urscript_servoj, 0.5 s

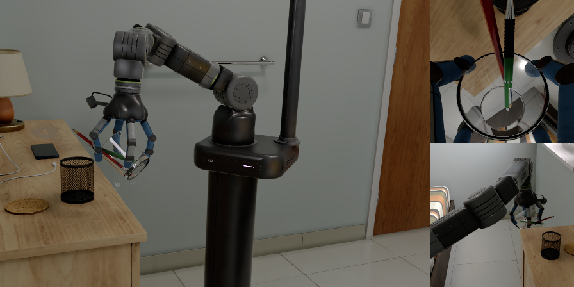R joints 43 62 79 71 116 -86 69, 625 -60 131, 9 -3 -100, -71 70 -9, 91, tips 0 -54 147, 47 2 146, 2 54 147, -53 -2 147. Camera 1701 585 488, -90 -35 -25, -37 93 4
servoj([0.7589, 1.0775, 1.3809, 1.2313, 2.0282, -1.4992, 1.2044])
rq_move(100)
set_thumb([0.000, -0.054, 0.147])
set_index([0.047, 0.002, 0.146])
set_middle([0.002, 0.054, 0.147])
set_ring([-0.053, -0.002, 0.147])

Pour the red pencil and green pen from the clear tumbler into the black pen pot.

servoj([0.9117, 1.1717, 1.5270, 1.2398, 2.1362, -1.3839, 1.1830])
rq_move(125)
set_thumb([0.000, -0.048, 0.147])
set_index([0.037, -0.005, 0.145])
set_middle([-0.011, 0.032, 0.143])
set_ring([-0.032, 0.012, 0.143])
